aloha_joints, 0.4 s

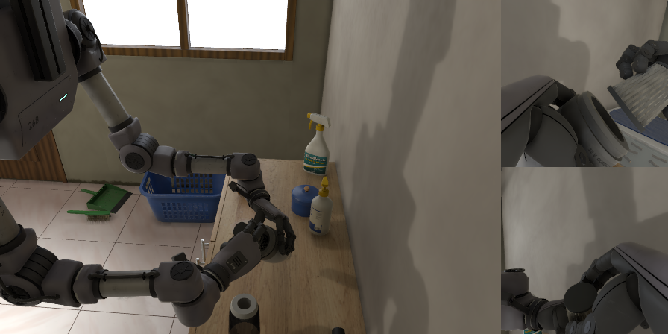R joints 2 0 95 91 -58 -41, 487 -15 312, 9 93 -36, 76 17 63, 39, tips 15 19 124, 23 71 125, 5 75 125, -12 43 56, -28 40 51. L joints 18 -2 73 74 -65 -35, 540 14 235, -11 -82 -56, -84 38 -39, 81, tips 15 1 125, 25 -99 126, 5 -91 126, -15 -91 122, -37 -91 108. Torso joints 677. Base. Camera 548 -713 956, -6 83 -55, 100 7 1
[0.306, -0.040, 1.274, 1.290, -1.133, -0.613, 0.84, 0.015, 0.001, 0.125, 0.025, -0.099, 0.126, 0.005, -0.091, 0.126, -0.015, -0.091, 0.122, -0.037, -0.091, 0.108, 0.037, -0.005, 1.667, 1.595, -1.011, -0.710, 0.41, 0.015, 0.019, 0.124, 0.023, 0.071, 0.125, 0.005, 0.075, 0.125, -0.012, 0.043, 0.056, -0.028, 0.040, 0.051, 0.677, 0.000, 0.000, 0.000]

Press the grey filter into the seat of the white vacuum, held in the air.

[0.306, -0.040, 1.277, 1.286, -1.133, -0.612, 0.69, 0.017, -0.028, 0.126, 0.025, -0.083, 0.130, 0.005, -0.078, 0.124, -0.015, -0.087, 0.122, -0.037, -0.092, 0.108, 0.019, -0.050, 1.701, 1.472, -0.966, -0.719, 0.26, 0.018, 0.052, 0.114, 0.022, 0.053, 0.120, 0.005, 0.058, 0.120, -0.012, 0.043, 0.056, -0.027, 0.040, 0.051, 0.677, 0.000, 0.000, 0.000]
